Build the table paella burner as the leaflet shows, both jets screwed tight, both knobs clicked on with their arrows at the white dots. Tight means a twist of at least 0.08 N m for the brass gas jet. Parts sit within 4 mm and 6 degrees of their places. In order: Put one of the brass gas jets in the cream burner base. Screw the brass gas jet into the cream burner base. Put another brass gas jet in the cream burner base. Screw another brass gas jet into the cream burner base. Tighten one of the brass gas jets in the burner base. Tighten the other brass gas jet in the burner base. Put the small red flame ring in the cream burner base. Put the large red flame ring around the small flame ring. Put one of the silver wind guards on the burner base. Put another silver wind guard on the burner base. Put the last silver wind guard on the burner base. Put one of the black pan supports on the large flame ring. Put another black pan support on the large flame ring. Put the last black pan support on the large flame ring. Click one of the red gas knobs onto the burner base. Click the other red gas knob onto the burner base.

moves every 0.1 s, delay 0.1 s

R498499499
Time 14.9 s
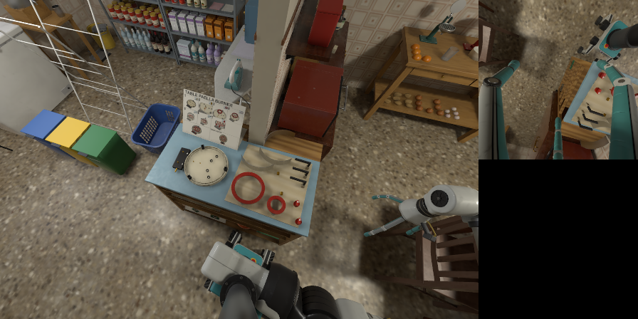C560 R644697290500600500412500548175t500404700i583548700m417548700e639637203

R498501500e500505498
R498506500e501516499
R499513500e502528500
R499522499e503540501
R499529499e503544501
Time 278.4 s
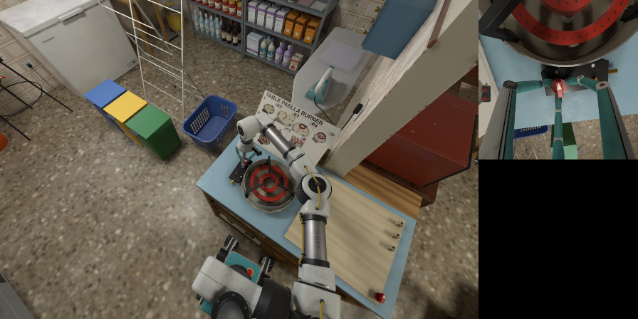C561 R508730378497600497404497471025t500482697i518510699m485509698e562653308

R499498500
R499497501
R499496501
hold
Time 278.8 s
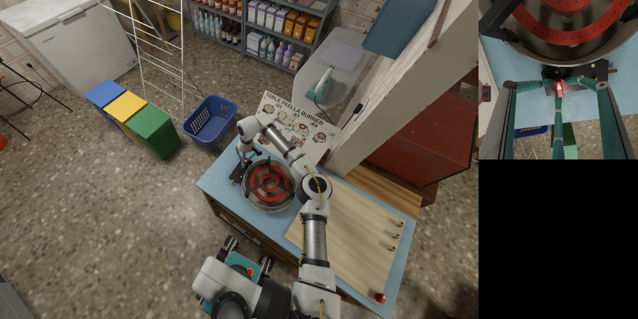C561 R508730377497600497404497471025t500482697i518511699m485509698e562653307

R499496500
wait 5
R499499499
hold
hold
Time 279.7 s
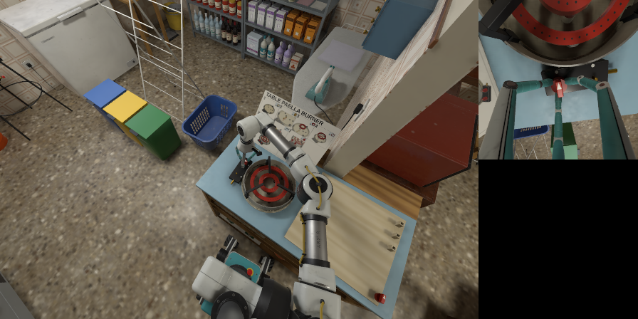C561 R508730377498600497404497471025t500482697i518511699m485509698e563653307

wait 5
Rt500516495i475486490m523486490
R499497500t500505499i493496498m507496498
R499496501t500499500i501500500m499500500
Rt500499500i501501500m499501500
Rt500498500i501501500m499501500
Rt500498500i501501500m498501500
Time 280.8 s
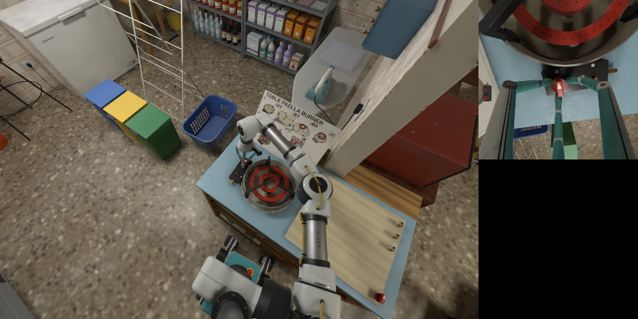C561 R508730377497600497404497471030t500480698i521512699m483510699e562652307

R499498499t500497500m498501500
Rt500499499
Rt500501500
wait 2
Rt500498501i501500500m497501500
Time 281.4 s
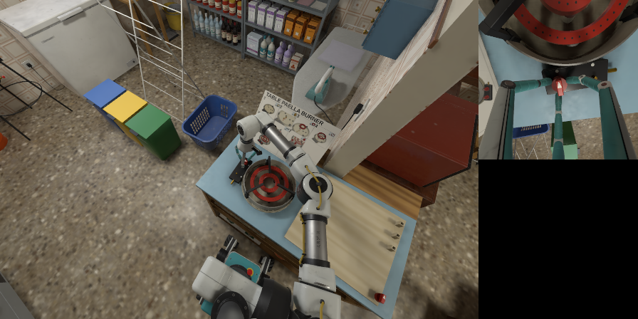C561 R508729377497600497404497471034t500479698i522513700m481512699e562652307

R499498499t500496501i501501500m496502500
R499493499t500495501
R500486499
R504473499500499500500t500498501i501500500
R510461497500498500500
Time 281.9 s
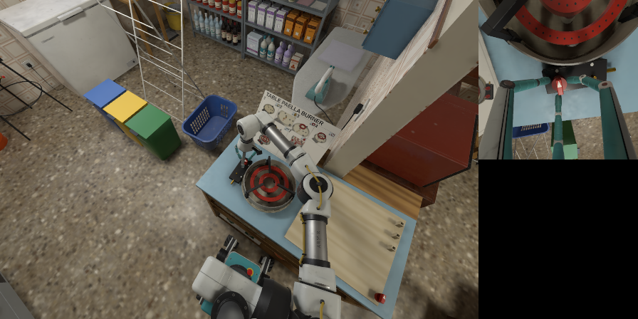C561 R508728377498600497404497471040t500474699i523514700m477514699e563651307

R524451492500495500500
R538449485500491500500
R555456477500487500500
R567468469500484500500
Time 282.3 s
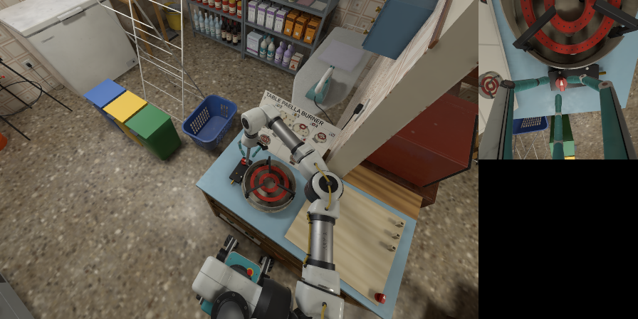C561 R514714375498600498406497466042t500473700i524514700m477514699e570644305

R574483463500482500500
R576493460501481500500
R574500457500480500500
R572503456500480500500
